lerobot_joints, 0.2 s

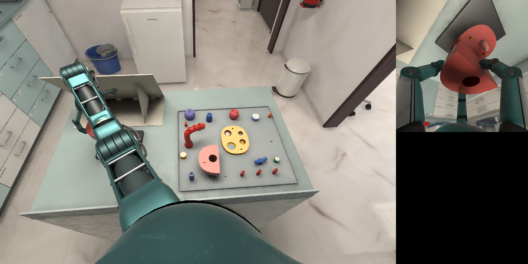R joints -31 59 51 -1 -80 -157, 579 342 1002, -23 13 -96, -95 -23 20, 75, tips 0 -44 152, 41 24 152, -40 23 152. Torso joints 694. Base. Head -5 54. Camera 103 -5 1579, 58 -5 -81, -9 -100 0
{"j1.pos": -31.4, "j2.pos": 58.8, "j3.pos": 51.4, "j4.pos": -1.1, "j5.pos": -80.4, "j6.pos": -157.4, "grip.pos": 51, "thumb_x.pos": 0.0, "thumb_y.pos": -43.9, "thumb_z.pos": 151.9, "index_x.pos": 40.7, "index_y.pos": 23.5, "index_z.pos": 152.5, "middle_x.pos": -40.0, "middle_y.pos": 23.1, "middle_z.pos": 152.0, "t1.pos": 694.2, "forward.pos": 0.0, "left.pos": 0.0, "turn_left.pos": 0.0, "pan.pos": -4.9, "tilt.pos": 54.5}

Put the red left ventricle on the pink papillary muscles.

{"j1.pos": -31.2, "j2.pos": 58.3, "j3.pos": 51.8, "j4.pos": -1.1, "j5.pos": -79.9, "j6.pos": -157.3, "grip.pos": 41, "thumb_x.pos": 0.0, "thumb_y.pos": -18.9, "thumb_z.pos": 144.8, "index_x.pos": 4.7, "index_y.pos": 4.5, "index_z.pos": 137.5, "middle_x.pos": -4.0, "middle_y.pos": 8.1, "middle_z.pos": 139.0, "t1.pos": 694.3, "forward.pos": -0.1, "left.pos": 0.0, "turn_left.pos": 0.0, "pan.pos": -4.8, "tilt.pos": 54.5}
